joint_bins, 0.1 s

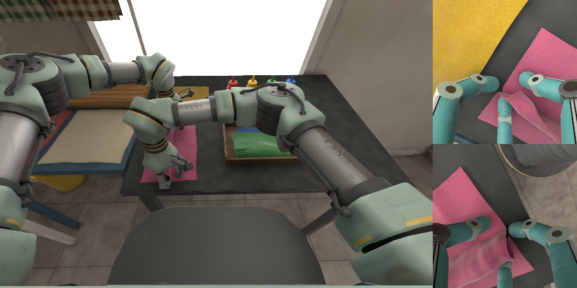R joints 85 -9 -94 88 -123 104 122, 375 149 14, -8 -1 -100, -54 84 4, 26, tips 0 -28 145, 12 7 142, -18 11 143. L joints 96 23 -113 72 -105 83 -92, 616 165 15, 7 1 -100, -43 -90 -4, 27, tips 0 29 145, 15 -8 143, -16 -9 143. Torso joints 280. Base. Head 0 50. Camera 103 0 511, 64 0 -77, 0 -100 0

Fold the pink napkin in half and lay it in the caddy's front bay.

128 128 128 127 128 128 128 32 128 129 128 128 128 128 129 127 127 128 128 128 129 128 128 128 29 128 127 128 128 128 128 128 128 128 128 128 128 128 128 128
